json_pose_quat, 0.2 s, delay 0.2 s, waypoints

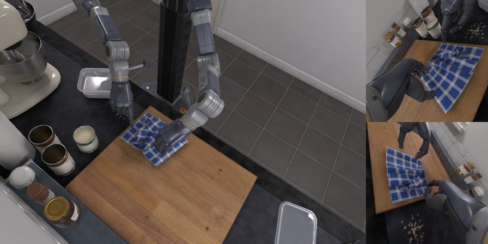R 557 249 981, 4 3 -100, 71 71 5, 0, tips 33 78 95, 29 110 121, 5 40 64, -10 38 59, -22 37 54. L 563 458 989, 0 0 -100, -85 53 0, 52, tips 15 -13 124, 21 -81 126, 4 -80 125, -13 -81 122, -28 -83 109. Camera 918 659 1754, -50 -23 -83, -57 81 12
{"right": {"position": [0.557, 0.249, 0.981], "rotation": [0.011, 0.383, 0.924, 0.021], "gripper": 0.000, "thumb": [0.033, 0.078, 0.095], "index": [0.029, 0.110, 0.121], "middle": [0.005, 0.040, 0.064], "ring": [-0.010, 0.038, 0.059], "little": [-0.022, 0.037, 0.054]}, "left": {"position": [0.563, 0.458, 0.989], "rotation": [0.002, 0.487, -0.873, 0.001], "gripper": 0.052, "thumb": [0.015, -0.013, 0.124], "index": [0.021, -0.081, 0.126], "middle": [0.004, -0.080, 0.125], "ring": [-0.013, -0.081, 0.122], "little": [-0.028, -0.083, 0.109]}}

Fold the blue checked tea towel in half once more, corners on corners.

{"right": {"position": [0.564, 0.249, 0.946], "rotation": [0.010, 0.377, 0.926, 0.022], "middle": [0.005, 0.041, 0.064]}, "left": {"position": [0.570, 0.452, 0.954], "rotation": [-0.001, 0.529, -0.849, 0.006], "little": [-0.028, -0.082, 0.110]}}
